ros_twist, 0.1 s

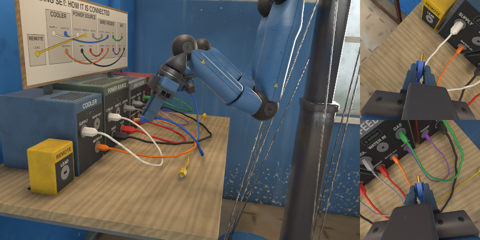R 456 -194 215, 44 -22 -87, -45 -89 0, 19. L 451 382 214, 40 24 -88, 50 -86 0, 19. Base. Camera 220 1180 427, 16 -95 -26, -98 -18 5

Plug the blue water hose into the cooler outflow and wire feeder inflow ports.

right_twist: {linear: {x: 0.129, y: 0.026, z: -0.054}, angular: {x: -0.04, y: 0.00, z: 0.54}}
right_gripper: {position: 0.000}
left_twist: {linear: {x: 0.143, y: -0.127, z: -0.055}, angular: {x: 0.01, y: -0.03, z: -0.69}}
left_gripper: {position: 0.000}
cmd_vel: {linear: {x: 0.000, y: 0.000}, angular: {z: 0.00}}
